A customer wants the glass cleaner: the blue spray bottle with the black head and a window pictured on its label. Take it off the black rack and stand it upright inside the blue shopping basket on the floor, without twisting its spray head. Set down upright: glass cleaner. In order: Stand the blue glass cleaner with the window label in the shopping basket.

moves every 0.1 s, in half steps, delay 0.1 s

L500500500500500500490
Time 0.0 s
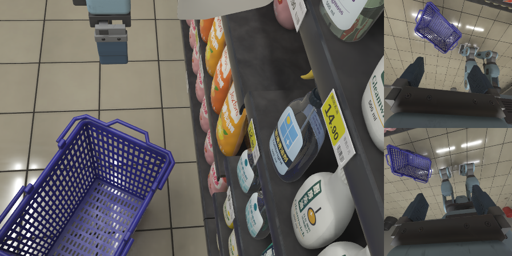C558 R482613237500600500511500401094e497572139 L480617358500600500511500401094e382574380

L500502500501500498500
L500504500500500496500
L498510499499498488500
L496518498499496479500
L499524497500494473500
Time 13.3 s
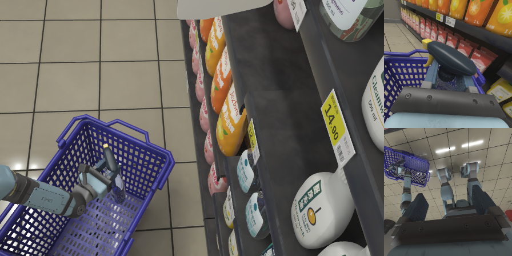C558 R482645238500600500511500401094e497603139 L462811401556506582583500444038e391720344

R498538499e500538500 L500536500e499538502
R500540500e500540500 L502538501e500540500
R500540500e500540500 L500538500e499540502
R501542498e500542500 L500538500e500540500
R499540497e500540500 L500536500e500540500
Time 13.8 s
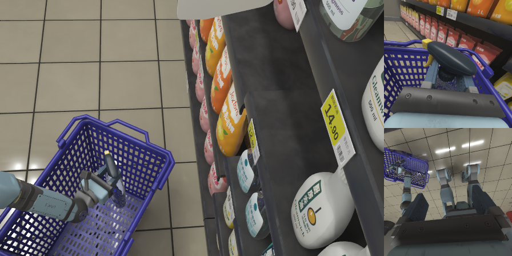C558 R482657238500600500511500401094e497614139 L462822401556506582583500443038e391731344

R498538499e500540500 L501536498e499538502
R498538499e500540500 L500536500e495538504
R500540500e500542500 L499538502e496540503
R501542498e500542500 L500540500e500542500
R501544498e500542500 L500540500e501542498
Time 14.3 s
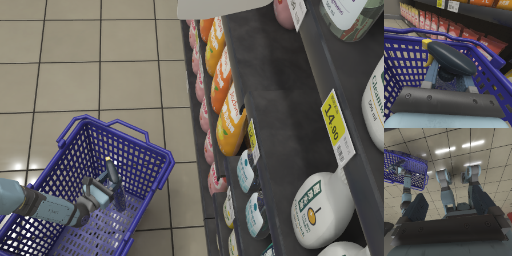C558 R482668238500600500511500401094e498625139 L462834402556505582582500443038e391742344

R498540499e500540500 L500536500e499538502
R498538499e500540500 L498536499e499538502
R498536499e500538500 L500534500e496538503
R501540498e500540500 L500538500e500540500
R501540498e500540500 L500538500e499540502
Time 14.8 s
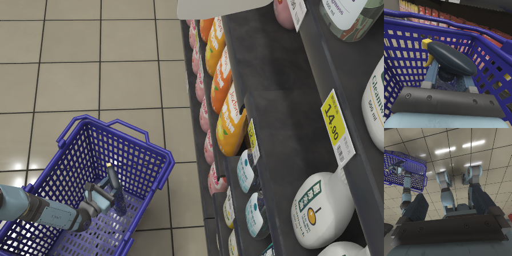C558 R482679237500600500511500401094e498637139 L462845401556505582583500443038e391754344

R500540500e500542500 L501538498e496540503
R498540499e500540500 L500536500e496540503
R498540499e500540500 L500538500e500540500
R501540498e500540500 L500538500e499540502
R500540500e500542500 L500538500e498540504
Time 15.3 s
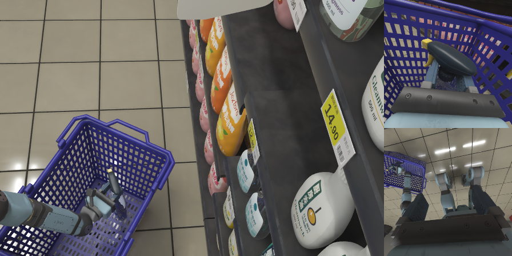C558 R482691237500600500511500401094e497648139 L462856401556505582582500443038e391765344

R498538499e500540500 L499536502e495538504
R498534499e500538500 L500530500e494534508
R501528498e498534499 L500524500e489530512
R500520500e498524499 L500518500e494522508
R500512500e500512500 L500510500e500514500
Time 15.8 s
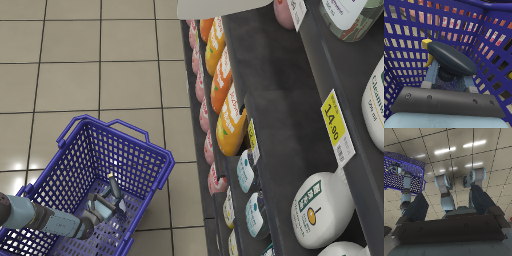C558 R482700237500600500511500401094e497659139 L462866401556506582583500444038e389775346

L500504500e502506496
R500504500
hold
hold
L500506500500500500526
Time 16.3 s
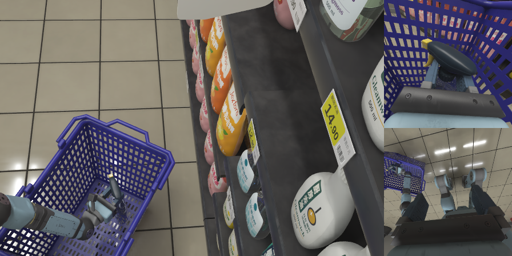C558 R482701237500600500511500401094e497660139 L462866401556505582583500444038e389777346

hold
hold
hold
hold
L495500493
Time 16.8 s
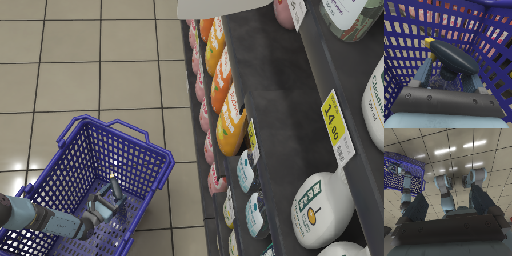C558 R482701237500600500511500401094e497660139 L462867401556505582583500444064e389777346

L487500482
L480500469
L471500460
L467494456
L468484458
